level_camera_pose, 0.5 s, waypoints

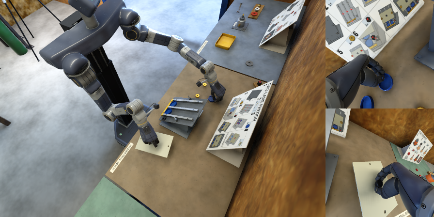R -135 921 368, 3 100 -2, 46 -4 -89, 17, tips 13 30 124, 23 60 125, 7 64 125, -10 43 56, -22 42 51. L 259 991 670, 0 100 0, -68 0 73, 0, tips 15 -39 124, 24 -52 125, 6 -50 125, -10 -40 65, -21 -39 59. Base. Camera 1008, -8 84 53, 100 10 0
R466730342503600498546496411017t500500500i500500500m500500500r500500500l500500500 L565748417500600500432500573000t500500500i500500500m500500500r500500500l500500500 B500500500

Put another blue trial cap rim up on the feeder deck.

R466730342503600498546496411002t505524491i498488496m499487495r500499500l501500501 L558731416506600496431507572000t501491497i499504498m499505498r500500494l501499495
